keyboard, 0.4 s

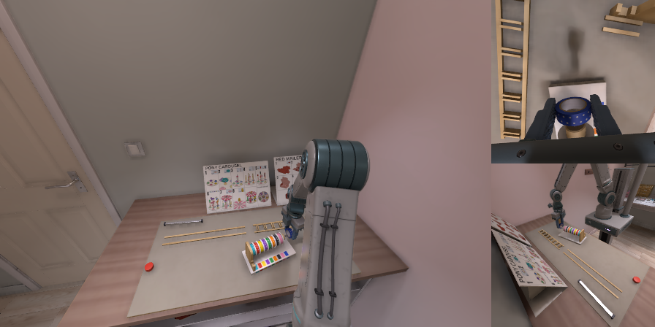R 203 643 488, 0 100 0, 39 0 -92, 43. Base. Camera 739, 0 50 87, 100 0 0

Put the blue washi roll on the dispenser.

> a20 f8 s8 x2
